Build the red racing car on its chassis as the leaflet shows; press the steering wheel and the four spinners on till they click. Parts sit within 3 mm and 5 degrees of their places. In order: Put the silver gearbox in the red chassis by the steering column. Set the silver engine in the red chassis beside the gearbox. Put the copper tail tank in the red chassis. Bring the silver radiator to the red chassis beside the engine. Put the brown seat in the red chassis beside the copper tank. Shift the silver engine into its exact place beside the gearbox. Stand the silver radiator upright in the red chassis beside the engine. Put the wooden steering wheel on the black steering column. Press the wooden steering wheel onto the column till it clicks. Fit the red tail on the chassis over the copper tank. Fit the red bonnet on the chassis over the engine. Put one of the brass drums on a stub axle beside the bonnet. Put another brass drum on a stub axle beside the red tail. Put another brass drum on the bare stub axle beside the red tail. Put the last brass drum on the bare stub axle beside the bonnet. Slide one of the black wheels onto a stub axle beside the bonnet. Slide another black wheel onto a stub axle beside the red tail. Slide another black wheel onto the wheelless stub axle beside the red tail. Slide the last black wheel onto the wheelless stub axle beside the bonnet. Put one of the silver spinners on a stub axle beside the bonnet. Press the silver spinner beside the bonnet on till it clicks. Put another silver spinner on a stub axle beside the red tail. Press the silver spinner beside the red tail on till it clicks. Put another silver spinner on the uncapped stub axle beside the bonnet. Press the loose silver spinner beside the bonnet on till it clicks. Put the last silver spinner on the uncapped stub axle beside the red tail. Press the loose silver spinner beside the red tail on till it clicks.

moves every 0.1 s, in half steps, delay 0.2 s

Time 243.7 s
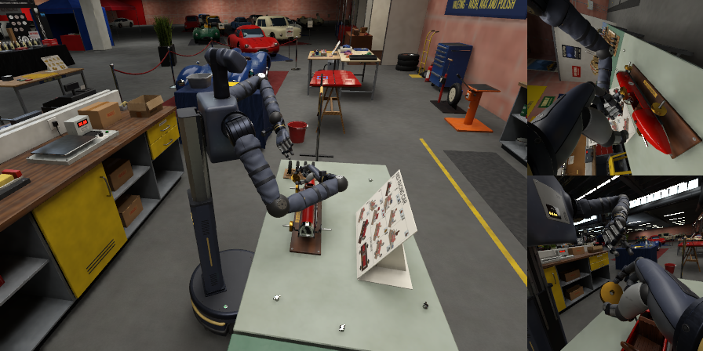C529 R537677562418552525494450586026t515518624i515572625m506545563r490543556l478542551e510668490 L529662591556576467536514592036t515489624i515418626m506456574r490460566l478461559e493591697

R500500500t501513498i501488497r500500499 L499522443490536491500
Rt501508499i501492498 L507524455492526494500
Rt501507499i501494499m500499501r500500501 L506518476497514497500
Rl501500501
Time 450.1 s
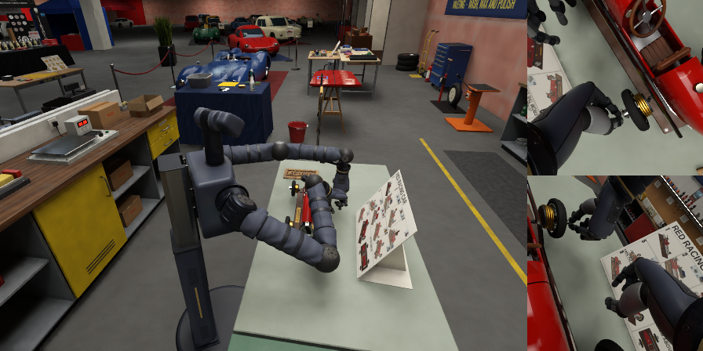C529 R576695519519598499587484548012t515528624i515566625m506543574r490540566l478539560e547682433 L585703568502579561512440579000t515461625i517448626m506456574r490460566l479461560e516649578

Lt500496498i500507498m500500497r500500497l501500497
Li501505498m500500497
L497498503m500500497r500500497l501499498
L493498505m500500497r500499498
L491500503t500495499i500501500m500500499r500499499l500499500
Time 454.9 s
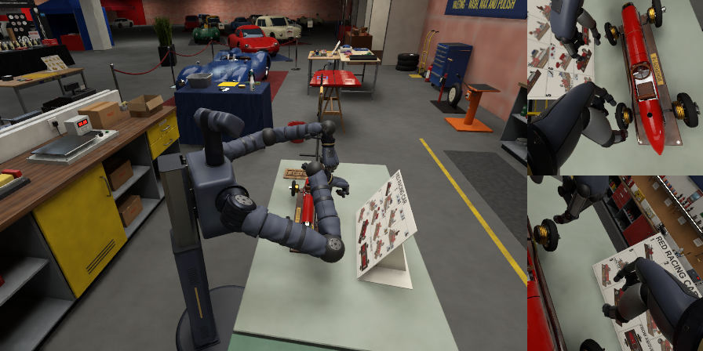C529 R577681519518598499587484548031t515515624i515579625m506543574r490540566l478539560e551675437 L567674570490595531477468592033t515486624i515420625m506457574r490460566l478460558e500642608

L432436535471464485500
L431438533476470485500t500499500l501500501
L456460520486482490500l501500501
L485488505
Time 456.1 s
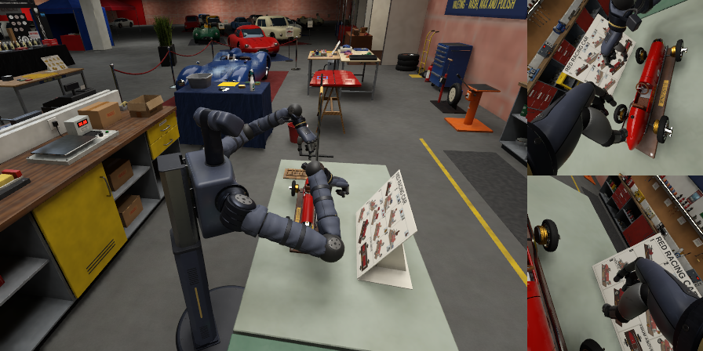C529 R576680519519598499586484548031t515515624i515579625m506543574r490540566l478539560e551674436 L547656579500600500442500582032t515485624i515420626m506457574r490460566l479460560e473644631

hold
hold
hold
hold
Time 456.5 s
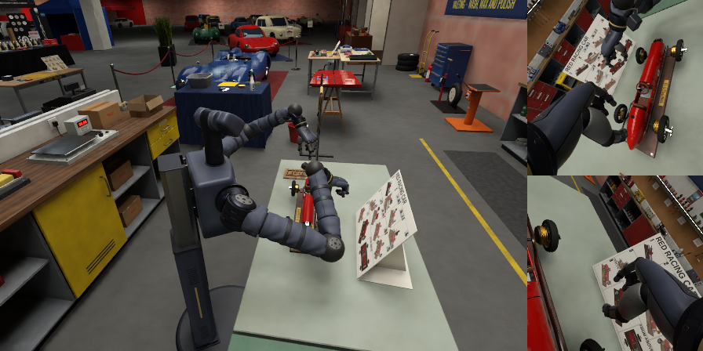C529 R576680519519598499587484548031t515515624i515579625m506543574r490540566l478539560e551674437 L547656579500600500442500582032t515485624i515420626m506457574r490460566l479460560e473644631

hold
hold
hold
hold
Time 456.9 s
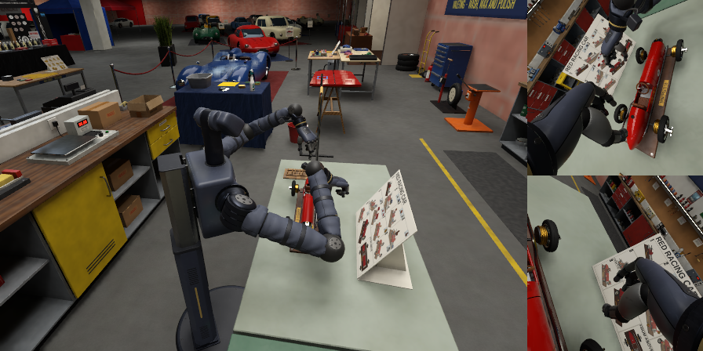C529 R576680519519598499587484548031t515515624i515579625m506543574r490540566l478539560e551674437 L547656579500600500442500582032t515485624i515420625m506457574r490460566l479460560e473644631

done
